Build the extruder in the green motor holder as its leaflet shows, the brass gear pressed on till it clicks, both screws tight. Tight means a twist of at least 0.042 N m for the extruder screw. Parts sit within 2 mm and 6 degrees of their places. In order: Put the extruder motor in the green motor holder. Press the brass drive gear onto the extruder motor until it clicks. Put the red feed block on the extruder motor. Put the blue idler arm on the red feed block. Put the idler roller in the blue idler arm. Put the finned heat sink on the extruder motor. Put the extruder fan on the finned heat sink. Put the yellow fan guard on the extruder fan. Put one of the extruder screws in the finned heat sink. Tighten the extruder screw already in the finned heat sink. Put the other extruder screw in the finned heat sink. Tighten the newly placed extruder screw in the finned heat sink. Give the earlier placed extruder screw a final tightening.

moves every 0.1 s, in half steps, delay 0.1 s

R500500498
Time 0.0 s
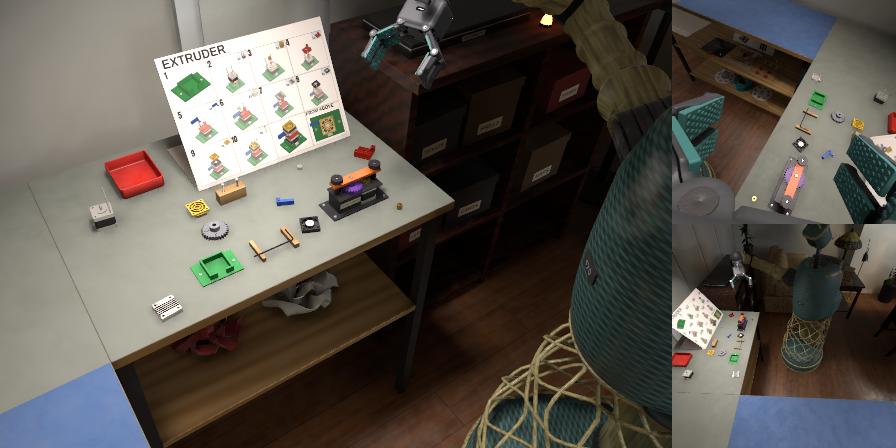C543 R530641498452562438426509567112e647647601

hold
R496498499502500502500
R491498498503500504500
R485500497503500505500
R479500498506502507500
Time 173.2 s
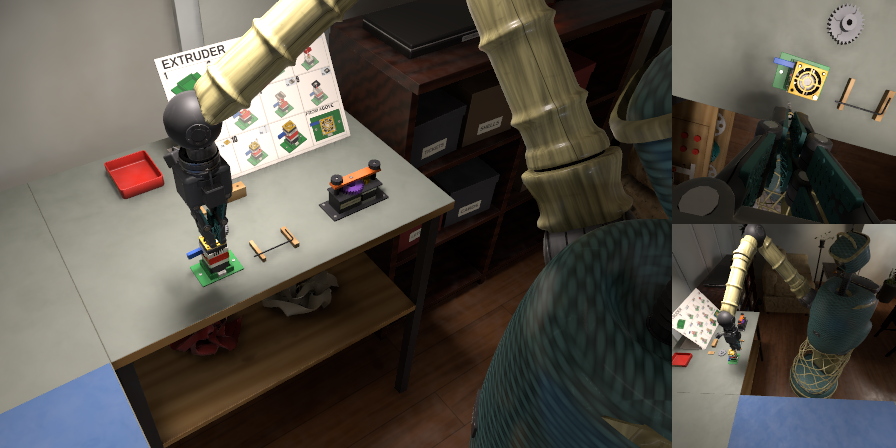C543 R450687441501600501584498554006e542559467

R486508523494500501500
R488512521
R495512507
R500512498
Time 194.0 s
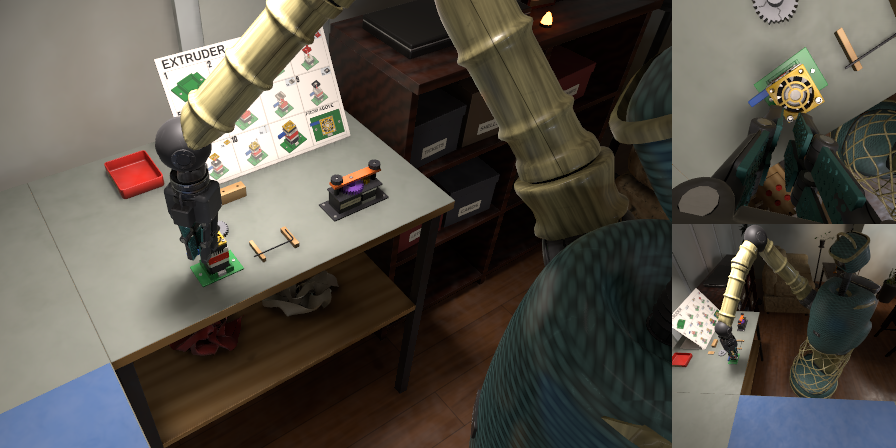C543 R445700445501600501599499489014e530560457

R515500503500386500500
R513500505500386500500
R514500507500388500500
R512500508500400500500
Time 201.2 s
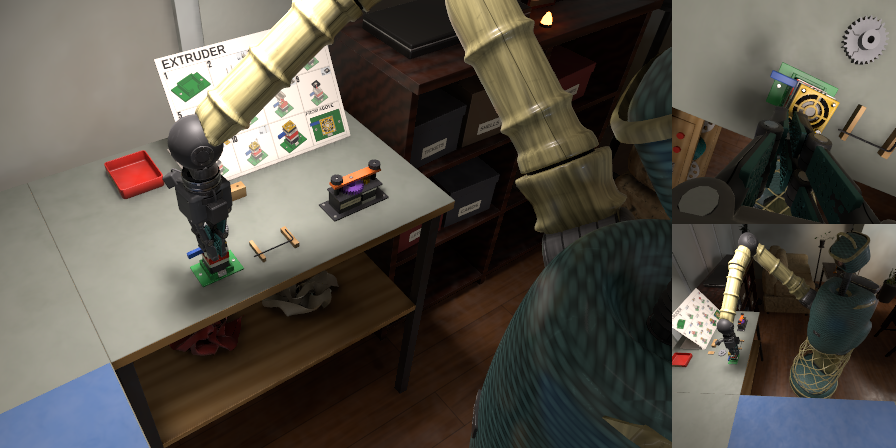C543 R447700446500600501588499547005e535568472

R484502493500616500500
R485504497500614500500
R484504501500614500500
R485504505500616500500
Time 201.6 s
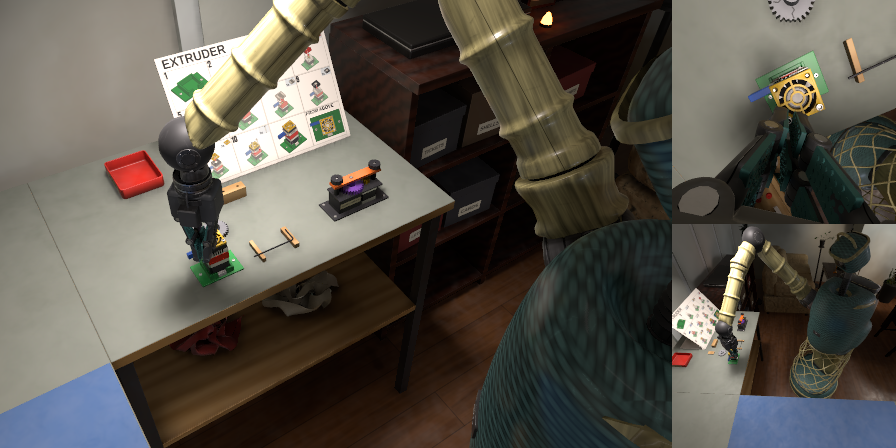C543 R444700445501600500593499463005e528559454

R487504507500616500500
R490504510500616502500
R492506512502612502500
R496506511500600500500
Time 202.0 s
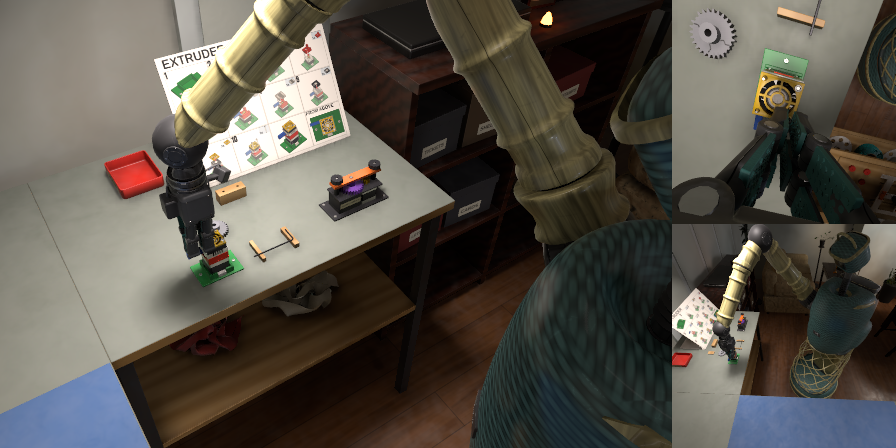C543 R442700447501600500541500409005e523556440

R498506509500578500510
R500504502500514500508
R501502494500450500500
R504500489500410500500
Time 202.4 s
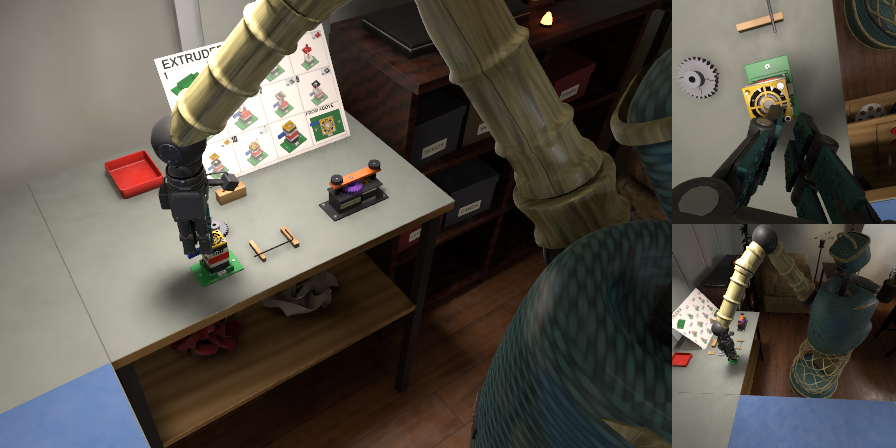C543 R442700448501600501518500402014e520555433

R507500486500390500500
R509500486500384500500
R512500489500384500500
R513498493500384500500
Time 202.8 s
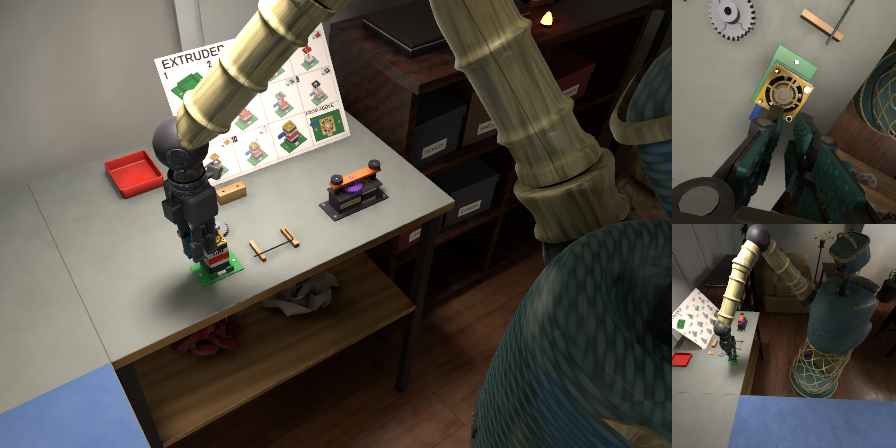C543 R443700446501600501585500448014e527558450

R515498495498384500500
R516500499498386500500
R515502503500386500500
R513502505500384500500
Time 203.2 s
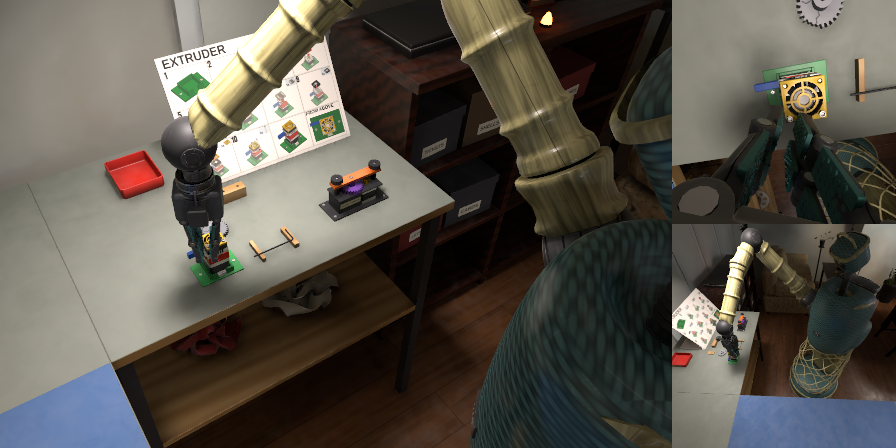C543 R446700445501600500598499522014e532563465

R514502507500388500500
R512502510500400500500
R508500509500418500500
R503500505500452500500
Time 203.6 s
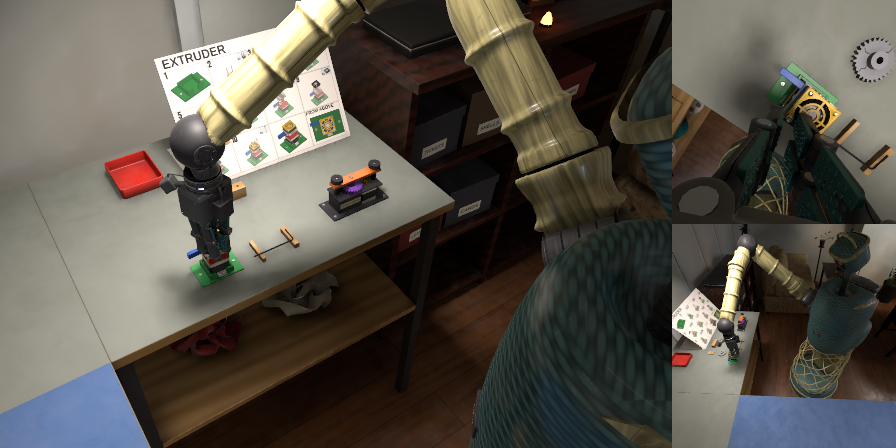C543 R449700447500600501547499588014e540575483

hold
hold
hold
hold
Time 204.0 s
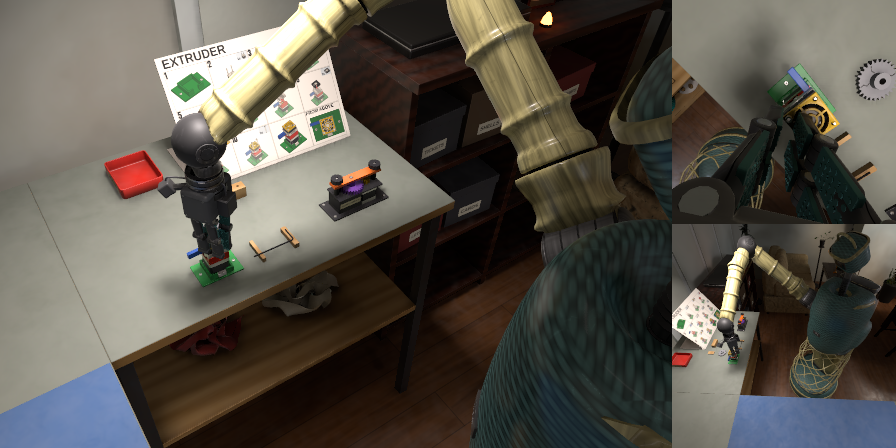C543 R449701447500600501541499591014e540576484

hold
R497502495500534500486e489490486
R492502489500570498500
R489502488500594498500
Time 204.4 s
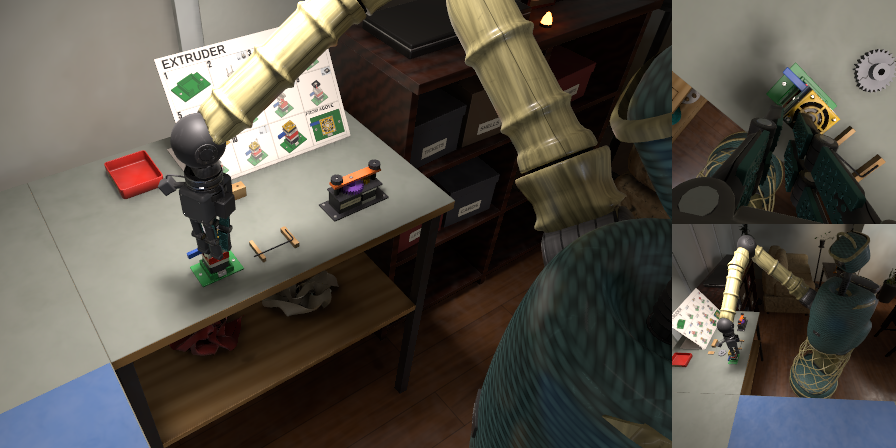C543 R448701447501600500562499578006e538573480

R487502488500608500500
R486502493500614502500
R485502495500616500500
R483502497500616500500
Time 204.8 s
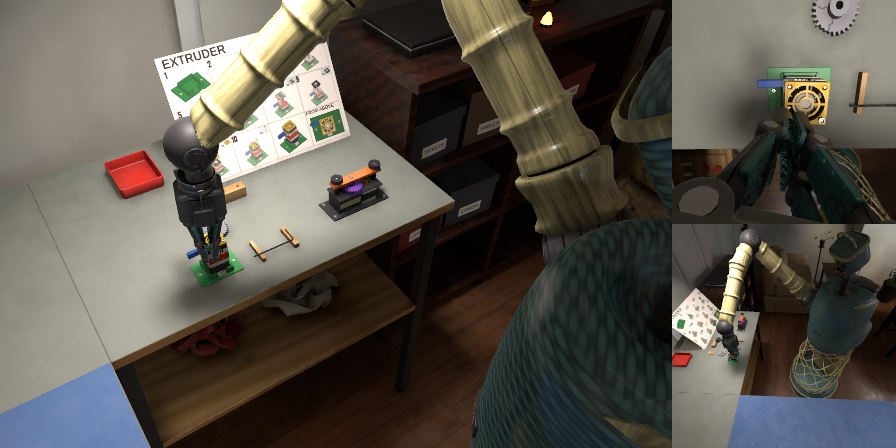C543 R446700445501600500600499506005e532563464

R484502499500616500500
R484504503500616502500
R487504507500614502500
R490504510500614500500
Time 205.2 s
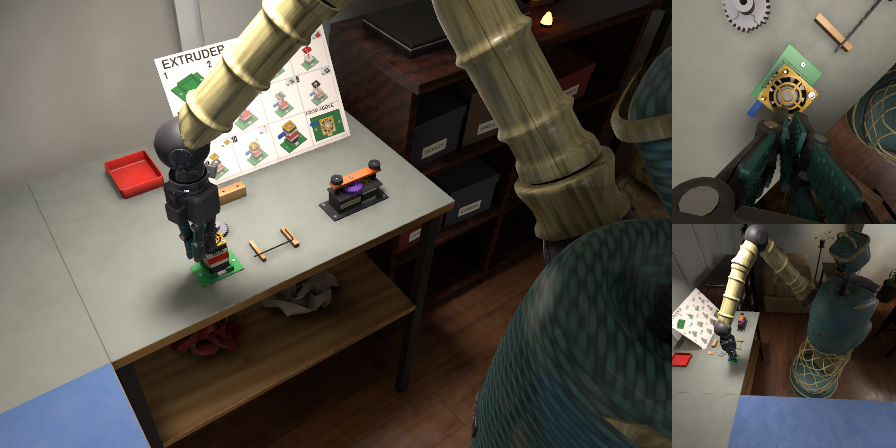C543 R443700446501600501569500427005e525556445

R492504512500614500500
R494506511500602500500
R498504509500576502510
R500502500500514502508
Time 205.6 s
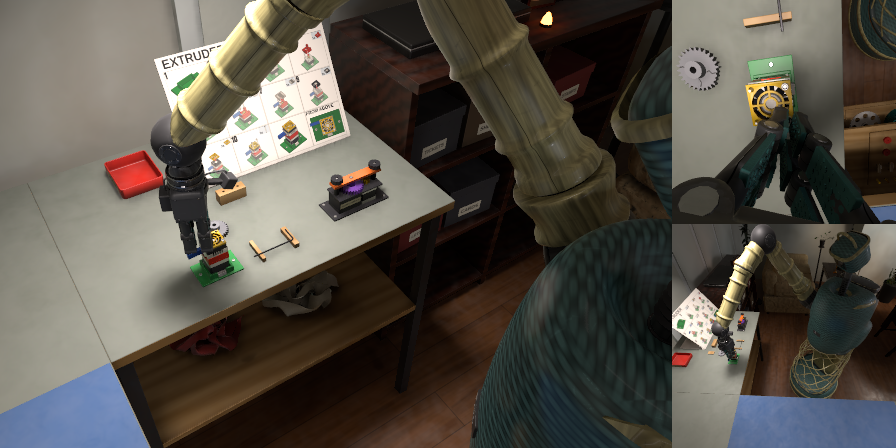C543 R442700449501600500507500400005e520555432

R500500492500450500500
R504502489500408500500e525510570
R508500488500390500500e532514585
R510500488500386500500e533518589
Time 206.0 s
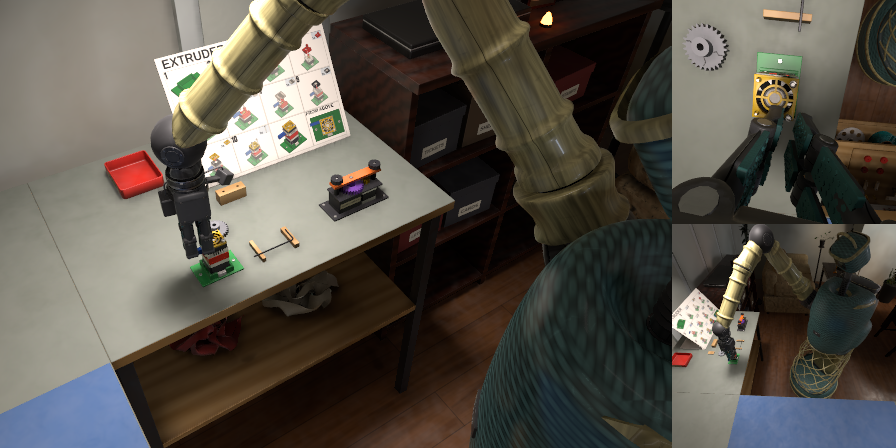C543 R442700447501600501546500411014e522555437

R510500490500384500500
R512498491500384500500
R515498495500386500500
R516500499500386500500
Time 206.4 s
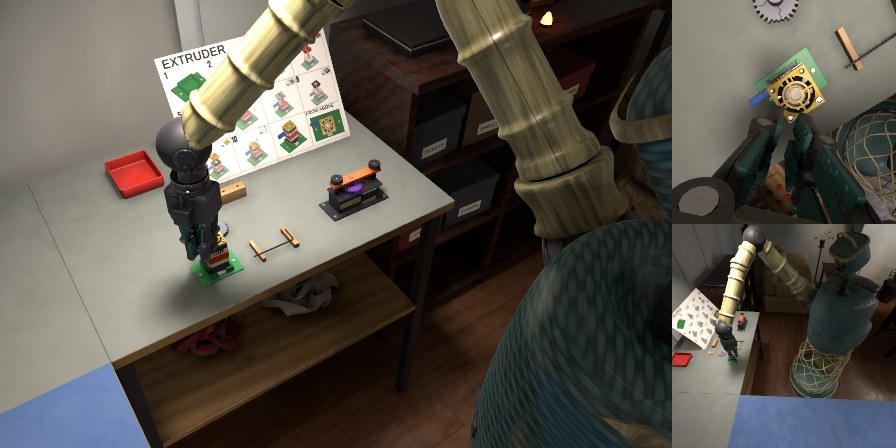C543 R444700445501600501598500479014e529560456

R515502503500384500500
R516502507500384498500
R514502507500388498500
R510502508500400500500
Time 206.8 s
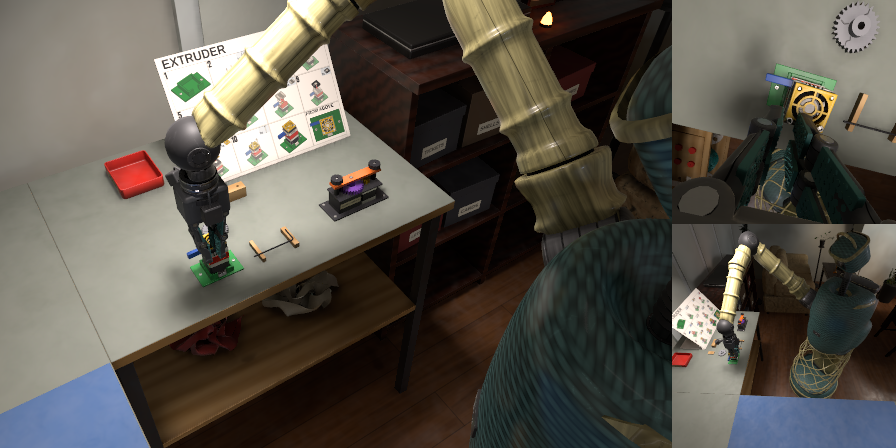C543 R448700446501600501572499569014e537571478

R506502507500424500486
R500502500498486500500
R495502495498550500500e489484476
R491502488500592500500
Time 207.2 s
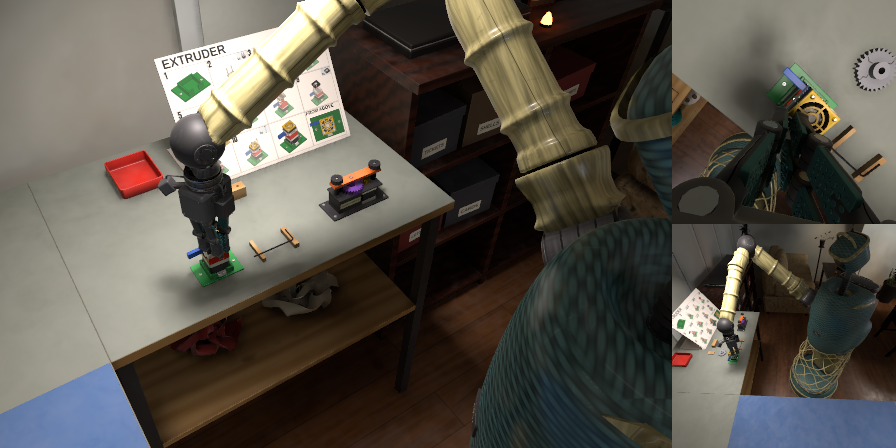C543 R449701447501600500556500583006e539575483

R487502488500610500500
R486502491500616500500
R485502495500616500500e468460423
R483504497500616500500e467466421
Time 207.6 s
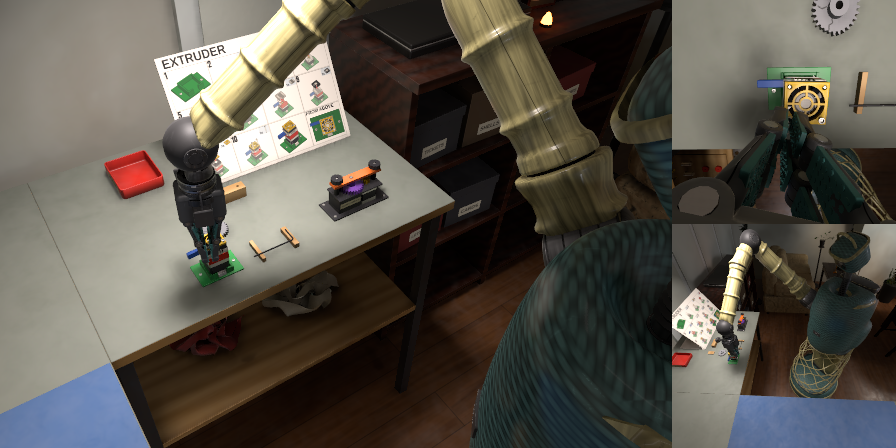C543 R446700445501600501600499506005e532564465

R484504501500616500500
R485504505500616500500
R487504507500616502500
R490504510500614502500
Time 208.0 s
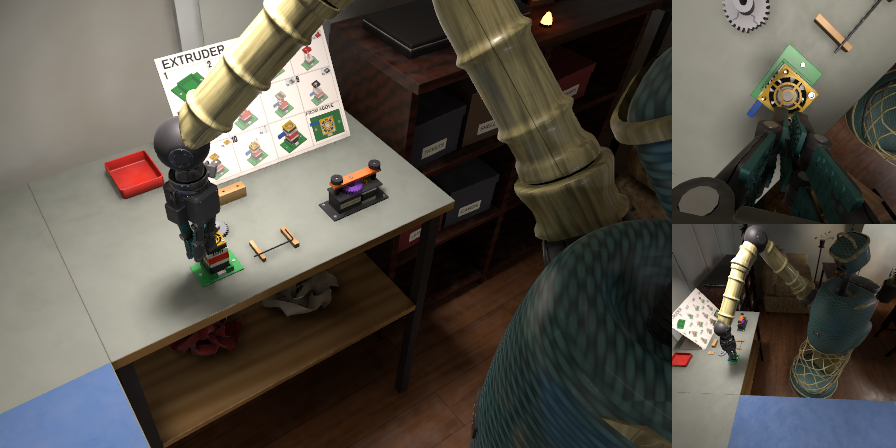C543 R443700446501600501568500427006e525557446

R492506512500612500500
R494506511500602500500
R496506509500578502510
R498502500500514502508
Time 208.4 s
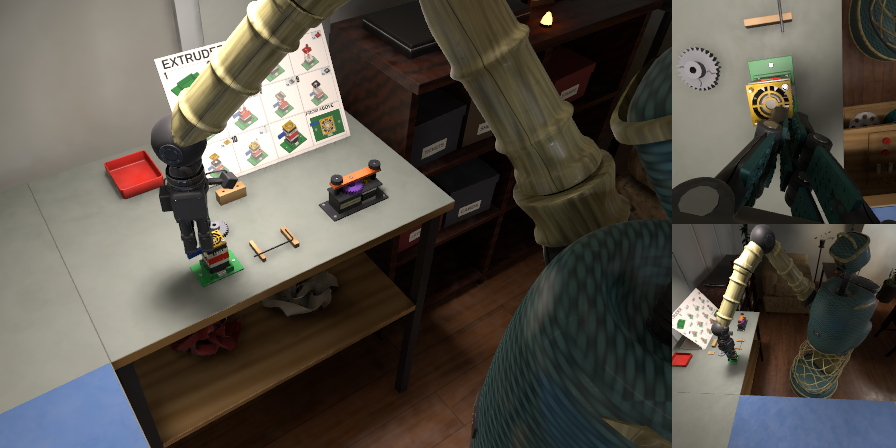C543 R442700449501600500508500400006e521555434

R500500492500450500500
R504500491500410500500
R507500486500392500500
R509500486500384500500
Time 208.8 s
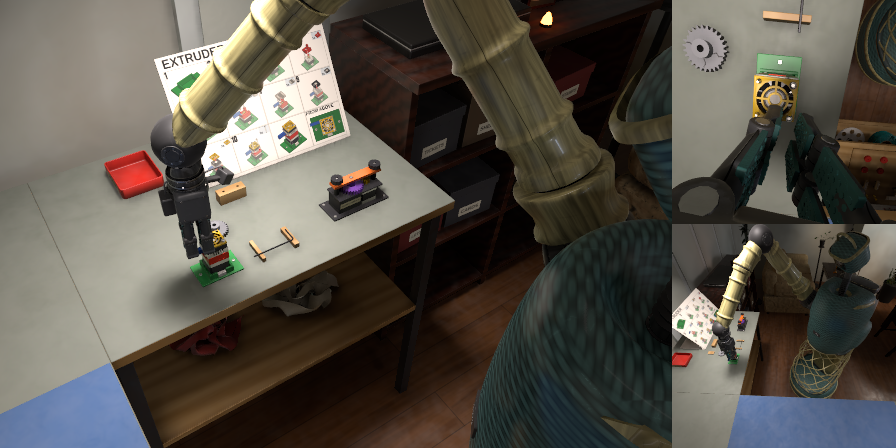C543 R442700447501600501546500411015e522555438

R510500490500384500500
R513498493500384500500
R515498495498384500500
R516500499498384500500
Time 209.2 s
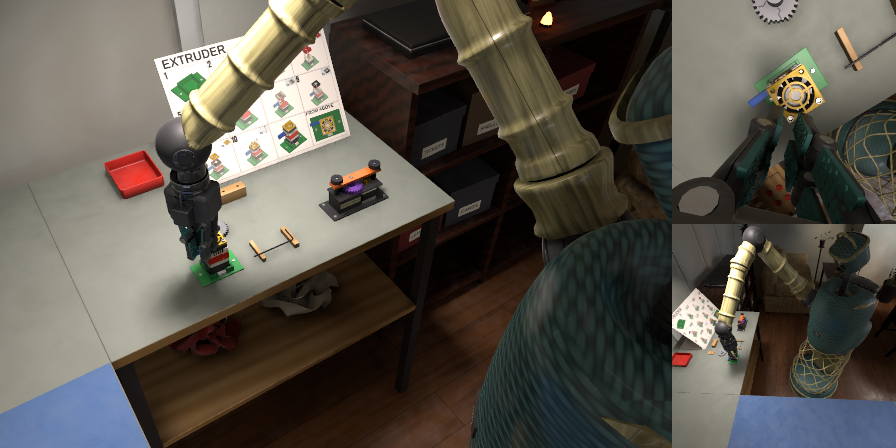C543 R445700445501600501599499490014e531562461

R515502503500386500500
R515502505500386500500
R514502507500388500500
R510502510500400500500
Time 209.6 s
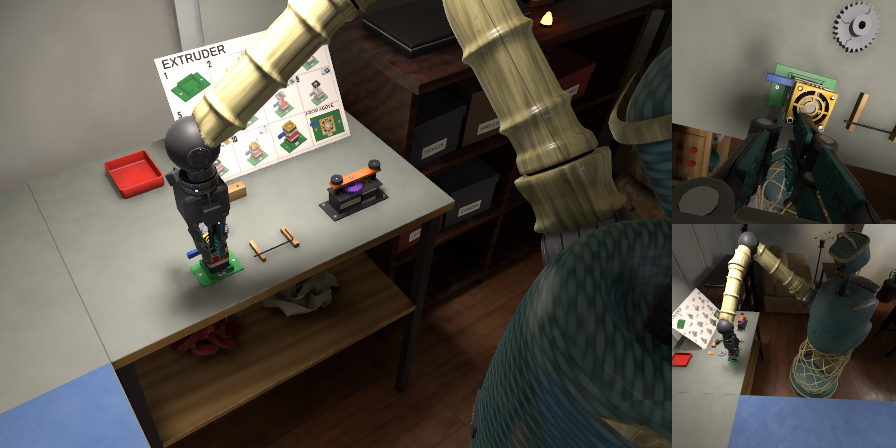C543 R448700446501600501573499569014e538572478

R506502509500418500500
R503502504500452500500
hold
hold
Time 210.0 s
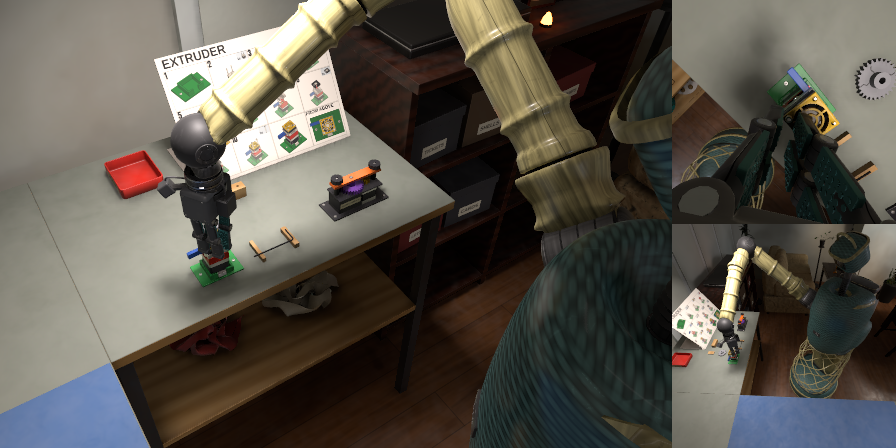C543 R449701447501600501540499591014e540577485

hold
R497502495500534500486e491490488
R494502491500570500500
R489502488498596500500
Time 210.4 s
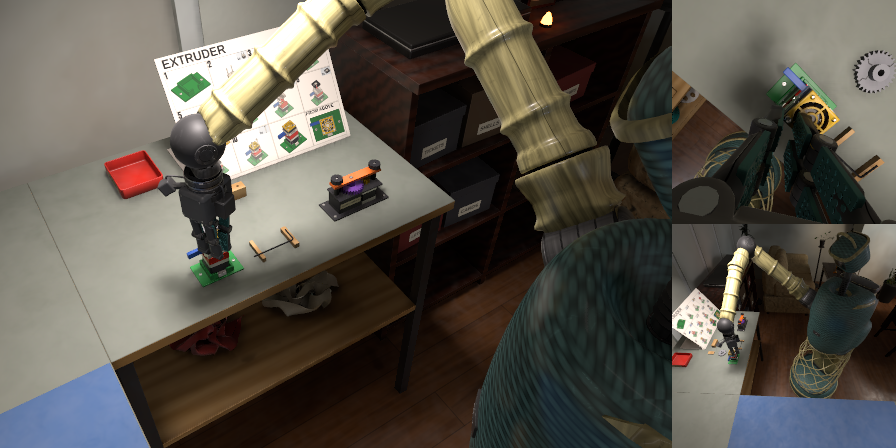C543 R449701447500600501555499583007e540576484

R487502488498610500500
R486502491500616500500
R484504493500618500500
R483504497500616500500
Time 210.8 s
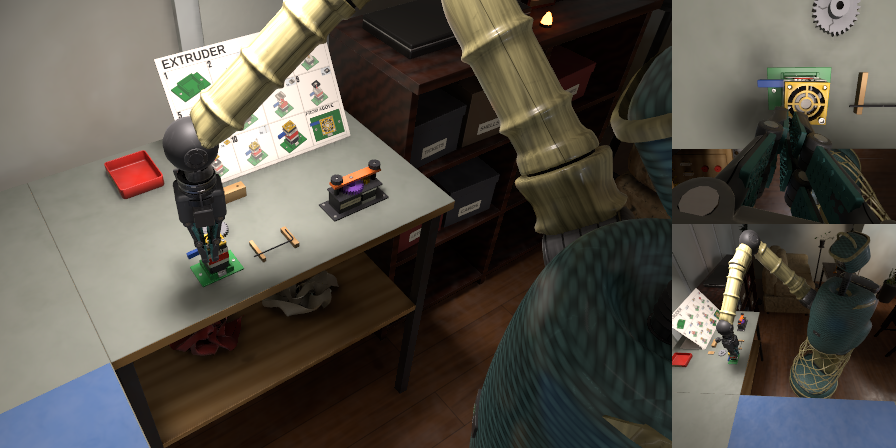C543 R446701445501600501600499506005e532564465

R484504501500616500500
R485504505500616500500
R487504507500616502500
R489506508500616502500
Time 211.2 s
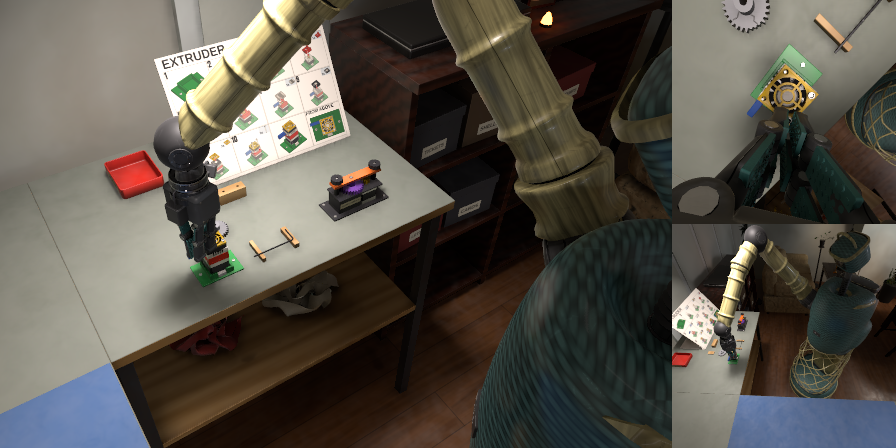C543 R443700446501600501576499435005e527558451

R492506510500612502500
R494506511500600500500
R496506509500578500510
R498502500500516500508
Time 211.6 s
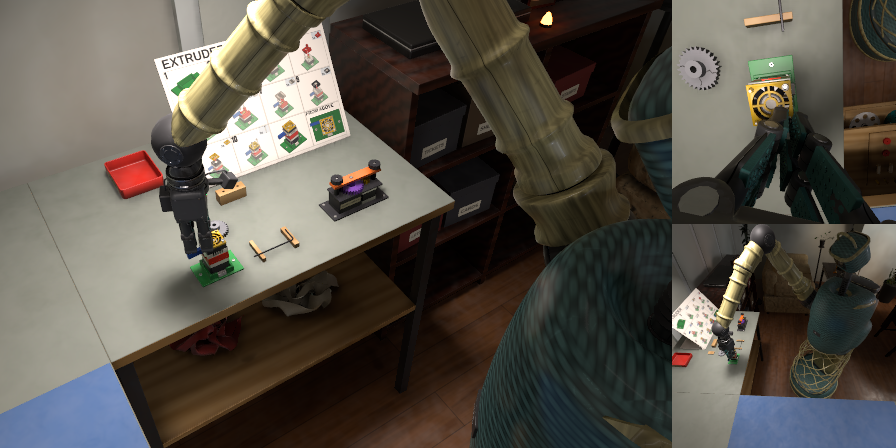C543 R441700449501600501502501400008e520554431

R500500492500450500500
R504500491500410500500
R508500488500390500500
R509500486500384500500e534520593
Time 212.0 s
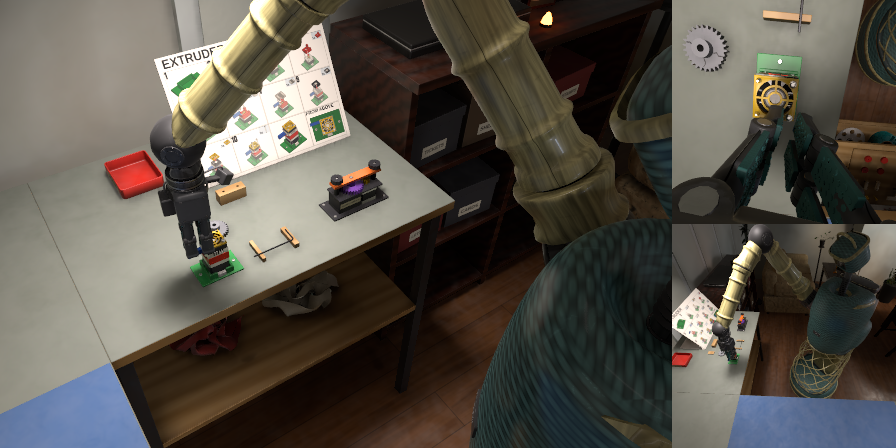C543 R442700447501600501546500411014e522555438

R510498488498384500500e536526595
R513498493498386500500e535530591
R516500497500386500500e533534589
R516500499500384500500
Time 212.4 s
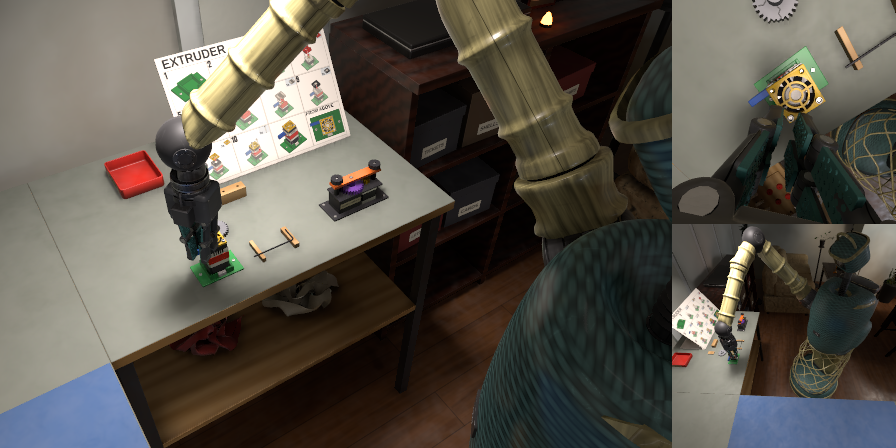C543 R444700445501600501598499478014e529561457

R515500501500384500500
R515502505500386500500
R514504507500388500500
R510502510500400500500
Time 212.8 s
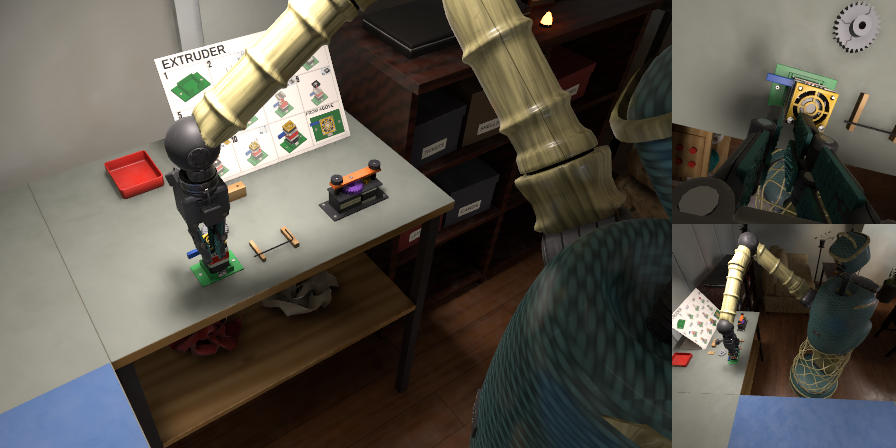C543 R448700446501600501579499561014e536570475

R506502509500424500486
R500502502500486498500
R494504493500550498500e487484476
R491504488500592500500
